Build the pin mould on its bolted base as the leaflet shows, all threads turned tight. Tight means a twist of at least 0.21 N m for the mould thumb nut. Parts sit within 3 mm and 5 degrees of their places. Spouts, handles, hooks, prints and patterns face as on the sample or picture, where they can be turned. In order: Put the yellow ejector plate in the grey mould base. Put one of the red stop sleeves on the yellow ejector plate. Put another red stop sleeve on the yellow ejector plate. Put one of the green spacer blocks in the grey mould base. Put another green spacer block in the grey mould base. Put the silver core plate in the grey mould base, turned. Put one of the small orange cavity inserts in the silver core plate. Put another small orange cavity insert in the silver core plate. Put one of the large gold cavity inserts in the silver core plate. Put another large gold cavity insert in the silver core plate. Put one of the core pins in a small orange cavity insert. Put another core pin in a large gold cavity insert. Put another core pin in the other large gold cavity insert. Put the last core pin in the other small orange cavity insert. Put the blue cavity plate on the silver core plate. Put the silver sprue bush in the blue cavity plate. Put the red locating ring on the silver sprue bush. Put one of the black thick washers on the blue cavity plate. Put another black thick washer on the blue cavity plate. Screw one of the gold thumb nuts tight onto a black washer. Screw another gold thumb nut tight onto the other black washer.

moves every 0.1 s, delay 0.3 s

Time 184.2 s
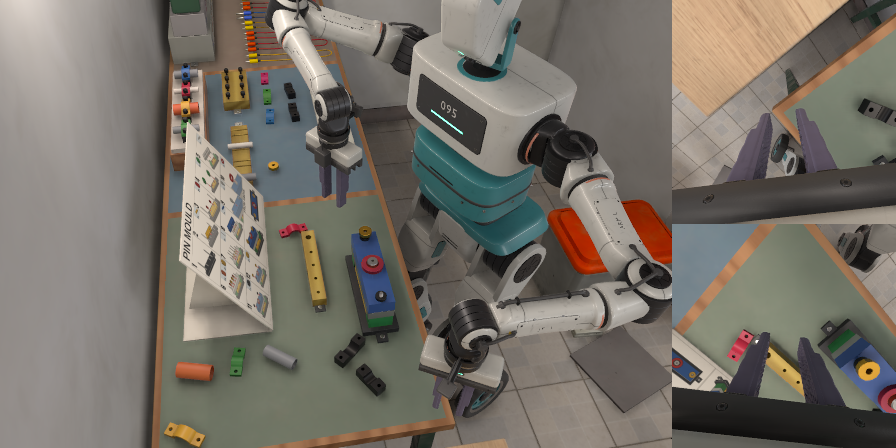C547 R496748505500600499574499433036e470666575 L551758379500600500406500535032e624695398

R471510542501483500500
R471510542501482501500e516513544
R471510542501482501500
R471509542501483500500
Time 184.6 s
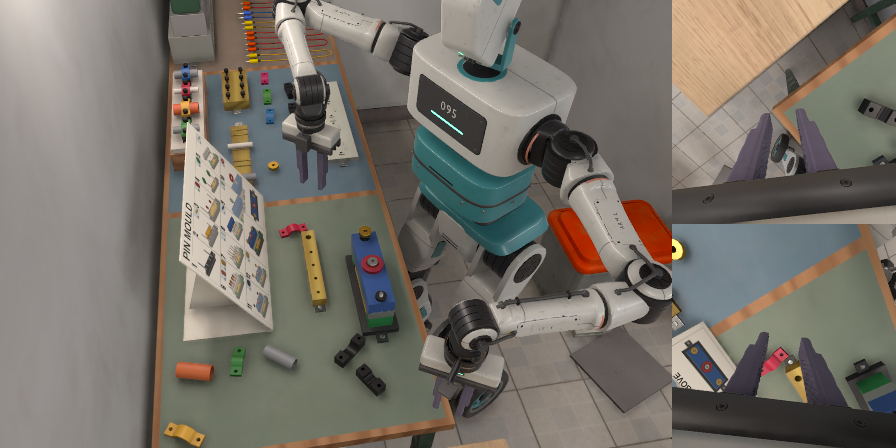C547 R483752524500600499589499455039e472674598 L551758379500600500406500535032e624695398

R471510542501483500500
R472511541500483501500
R473514539501483501500
R476517535501484500500
